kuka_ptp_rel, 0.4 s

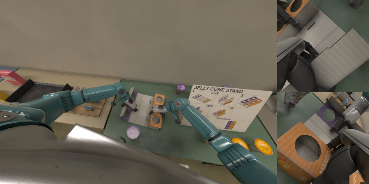R joints 36 16 -57 75 67 -60 -58, 398 -8 32, 0 2 -100, -6 100 2, 56, tips 14 -4 125, 15 90 128, 6 45 63. L joints 37 40 -62 90 63 -63 -46, 382 200 20, -3 30 -95, -7 95 30, 37, tips 15 -10 113, 15 -82 113, 6 -43 75. Torso joints 398. Base. Head 19 53. Camera 108 25 666, 56 20 -80, 33 -94 0

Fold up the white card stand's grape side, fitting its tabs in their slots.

R: PTP_REL {A1 -0.01, A2 0.02, A3 -0.01, A4 0.07, A5 -0.03, A6 0.00, A7 0.05}
R: GRIP(41.0)
L: PTP_REL {A1 5.09, A2 -7.13, A3 -4.86, A4 0.67, A5 -10.00, A6 -12.47, A7 11.60}
L: GRIP(41.0)
L: SET_thumb({thumb_x -0.8, thumb_y 5.2, thumb_z 8.0})
L: SET_index({index_x 0.2, index_y -6.9, index_z 8.4})
